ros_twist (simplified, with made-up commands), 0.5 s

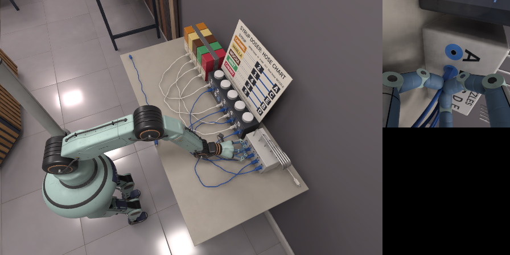R 749 -193 52, 90 -27 -34, 21 -41 89, 4, tips 0 -13 130, 3 3 126, -11 5 130. Base. Camera 317 -497 1086, 19 45 -87, 92 -40 -1

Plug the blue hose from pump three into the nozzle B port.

twist: {linear: {x: -0.039, y: 0.001, z: 0.004}, angular: {x: 0.00, y: 0.00, z: 0.00}}
gripper: {position: 0.000}
thumb: {thumb_x: 0.000, thumb_y: -0.004, thumb_z: 0.002}
index: {index_x: 0.003, index_y: 0.001, index_z: 0.003}
middle: {middle_x: -0.003, middle_y: 0.001, middle_z: 0.003}
cmd_vel: {linear: {x: 0.002, y: 0.000}, angular: {z: 0.002}}
